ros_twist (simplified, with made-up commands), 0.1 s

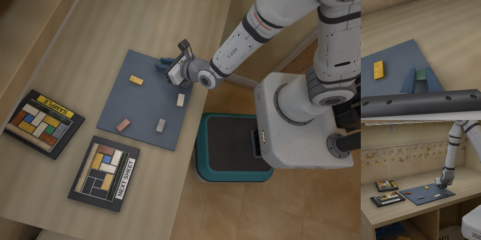R 542 -129 34, 62 -48 -62, -61 -79 0, 20. Camera 592 313 733, -16 -32 -94, -99 1 16

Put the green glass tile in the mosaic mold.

twist: {linear: {x: 0.038, y: 0.096, z: 0.100}, angular: {x: 0.00, y: 0.00, z: 0.13}}
gripper: {position: 0.016}
